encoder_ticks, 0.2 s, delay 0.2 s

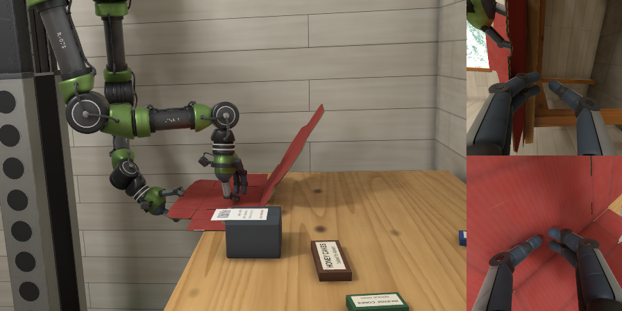R joints -16 5 86 -6 -96 -55, 499 -52 803, 18 50 -85, 28 80 53, 10, tips 0 -13 144, 12 14 146, -12 14 146. L joints -72 -22 74 -60 -45 102, 337 39 740, 98 -20 -9, -9 2 -100, 12, tips 0 15 145, 12 -15 147, -12 -13 146. Torso joints 687. Base. Camera 673 -1435 1187, -13 97 -19, 99 12 -4
1868,2108,3026,1975,961,1421,10,0,-13,144,12,14,146,-12,14,146,1231,1803,2894,1368,1534,3206,12,0,15,145,12,-15,147,-12,-13,146,687,0,0,2048

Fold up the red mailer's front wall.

1867,2108,3007,1973,977,1425,44,0,-46,149,12,14,147,-12,14,147,1310,1749,3171,1767,1376,2783,14,0,16,145,12,-15,147,-12,-16,146,686,0,0,2048
